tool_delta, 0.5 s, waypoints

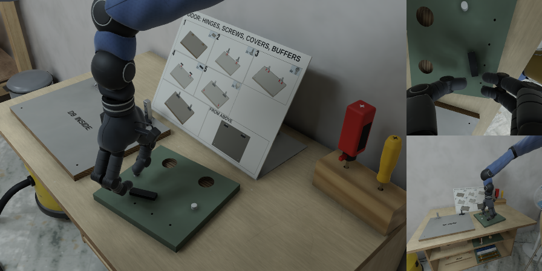R -164 606 677, 0 100 0, -52 0 -85, 27, tips 0 -25 159, 15 24 160, -15 24 160. Base. Camera 662, -1 59 81, 100 1 0

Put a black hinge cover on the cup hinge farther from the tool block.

R498501533500500505500t500500500i500500500m500500500 B500500500
